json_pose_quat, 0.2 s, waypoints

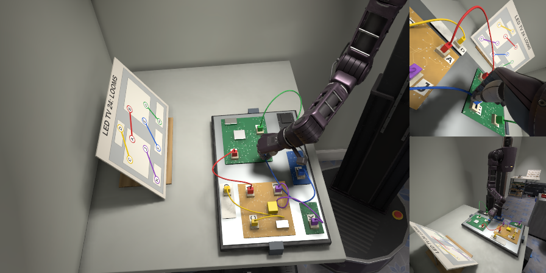R 384 -324 90, -17 -11 -98, 46 -89 2, 0, tips 12 35 106, 14 46 106, 6 38 53, -8 36 47, -18 35 43. Base. Camera 1019 -71 1040, -50 -38 -78, -55 83 -6
{"arm": {"position": [0.384, -0.324, 0.090], "rotation": [0.033, 0.967, 0.233, -0.097], "gripper": 0.000, "thumb": [0.012, 0.035, 0.106], "index": [0.014, 0.046, 0.106], "middle": [0.006, 0.038, 0.053], "ring": [-0.008, 0.036, 0.047], "little": [-0.018, 0.035, 0.043]}, "base": [0.000, 0.000, 0.000]}

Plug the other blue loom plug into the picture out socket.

{"arm": {"position": [0.378, -0.318, 0.091], "rotation": [0.021, 0.978, 0.203, -0.044], "gripper": 0.001, "thumb": [0.014, 0.058, 0.097], "index": [0.018, 0.024, 0.096], "middle": [0.006, 0.038, 0.052], "ring": [-0.009, 0.036, 0.047]}}
